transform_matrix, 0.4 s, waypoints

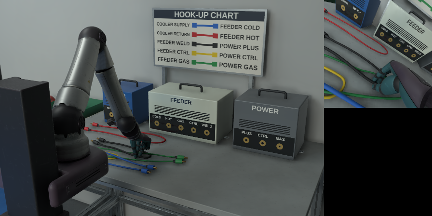R 527 57 837, 6 12 -99, 100 -2 6, 5, tips 16 35 126, 24 54 126, 7 55 127, -10 40 60, -21 40 55. Base. Camera -722 -812 1547, 82 48 -31, 50 -86 -2
matrix: 0.011 0.998 0.058 0.527 0.993 -0.018 0.119 0.057 0.120 0.056 -0.991 0.837; gripper: 0.005; thumb: 0.016 0.035 0.126; index: 0.024 0.054 0.126; middle: 0.007 0.055 0.127; ring: -0.010 0.040 0.060; little: -0.021 0.040 0.055
base: 0.000 0.000 0.000

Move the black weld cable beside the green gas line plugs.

matrix: 0.011 0.998 0.056 0.527 0.993 -0.018 0.120 0.058 0.121 0.055 -0.991 0.860; gripper: 0.000; thumb: 0.016 0.055 0.120; index: 0.022 0.045 0.123; middle: 0.006 0.046 0.122; ring: -0.010 0.040 0.058; little: -0.021 0.041 0.052
